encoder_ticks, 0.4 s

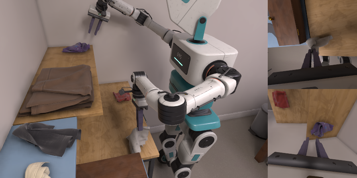R joints 119 51 -89 73 -106 104 -73, 576 -456 1248, 37 -33 -87, 93 5 37, 30. L joints 90 27 -100 113 -96 99 89, 375 154 927, 1 32 -95, 5 -95 -32, 9. Torso joints 402. Base. Camera 546 756 1575, -18 -81 -55, -98 20 3
3401,2623,1039,2881,839,3230,1214,30,3066,2359,912,3338,954,3179,3063,9,402,0,0,2048

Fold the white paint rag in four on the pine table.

3401,2623,1039,2881,839,3230,1215,30,3108,2363,970,3352,1007,3156,3063,4,402,0,0,2048
